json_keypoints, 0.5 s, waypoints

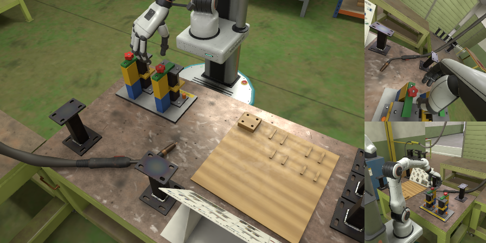R 563 79 292, -3 -1 -100, 94 -34 -3, 50, tips 21 31 176, 30 102 178, 6 103 178, -18 103 173, -39 106 155. Base. Camera 1265 733 981, -52 -40 -76, -56 82 -5
{"arm": {"points": [566.9, 80.0, 411.6, 529.7, 90.7, 292.6, 595.9, 66.5, 290.7], "thumb": [21.0, 30.7, 176.5], "index": [29.9, 102.3, 178.4], "middle": [5.6, 102.6, 177.9], "ring": [-17.5, 103.0, 172.7], "little": [-39.5, 105.6, 155.3]}, "base": [0.0, 0.0, 0.000]}

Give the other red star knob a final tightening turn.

{"arm": {"points": [558.1, 1.5, 433.9, 524.0, 2.4, 313.5, 594.1, -5.7, 314.3], "thumb": [21.1, 30.6, 176.4], "index": [29.8, 101.6, 178.4], "middle": [5.6, 102.0, 177.9], "ring": [-17.5, 102.5, 172.6], "little": [-39.4, 105.0, 155.3]}, "base": [0.2, -0.1, 0.000]}
